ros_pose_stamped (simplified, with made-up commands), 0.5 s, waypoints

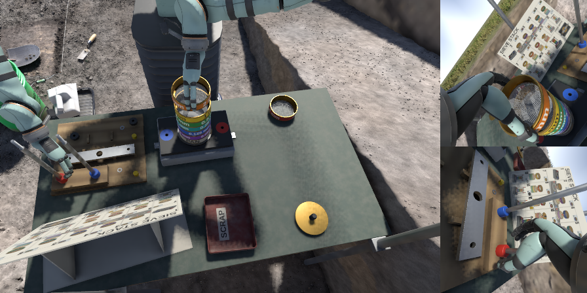R 557 -355 796, 28 -21 -93, 60 80 0, 55, tips 13 6 104, 17 74 105, 4 73 105. L 429 55 1002, 0 1 -100, -100 3 0, 81, tips 13 20 99, 18 -94 101, 4 -93 103. Base. Camera 900 89 1587, -46 6 -89, 4 100 4
right_pose: {position: {x: 0.5568, y: -0.3554, z: 0.7957}, orientation: {x: 0.310, y: 0.933, z: -0.058, w: 0.171}}
right_gripper: {position: 0.0552}
right_thumb: {thumb_x: 0.0125, thumb_y: 0.0055, thumb_z: 0.1045}
right_index: {index_x: 0.0175, index_y: 0.0736, index_z: 0.1050}
right_middle: {middle_x: 0.0036, middle_y: 0.0731, middle_z: 0.1052}
left_pose: {position: {x: 0.4291, y: 0.0552, z: 1.0018}, orientation: {x: -0.697, y: 0.718, z: 0.002, w: 0.002}}
left_gripper: {position: 0.0806}
left_thumb: {thumb_x: 0.0125, thumb_y: 0.0198, thumb_z: 0.0985}
left_index: {index_x: 0.0185, index_y: -0.0939, index_z: 0.1011}
left_middle: {middle_x: 0.0040, middle_y: -0.0933, middle_z: 0.1028}
base: {forward: 0.0000, left: 0.0000, turn_left: 0.000}

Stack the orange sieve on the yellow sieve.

right_pose: {position: {x: 0.5570, y: -0.3540, z: 0.7963}, orientation: {x: 0.310, y: 0.933, z: -0.058, w: 0.171}}
right_gripper: {position: 0.0545}
right_thumb: {thumb_x: 0.0126, thumb_y: 0.0052, thumb_z: 0.1045}
right_index: {index_x: 0.0175, index_y: 0.0738, index_z: 0.1050}
right_middle: {middle_x: 0.0036, middle_y: 0.0719, middle_z: 0.1052}
left_pose: {position: {x: 0.4291, y: 0.0532, z: 0.9998}, orientation: {x: -0.695, y: 0.719, z: -0.001, w: 0.000}}
left_thumb: {thumb_x: 0.0115, thumb_y: 0.0118, thumb_z: 0.1005}
left_index: {index_x: 0.0169, index_y: -0.0828, index_z: 0.1047}
left_middle: {middle_x: 0.0040, middle_y: -0.0833, middle_z: 0.1048}
base: {forward: 0.0002, left: 0.0011, turn_left: 0.000}
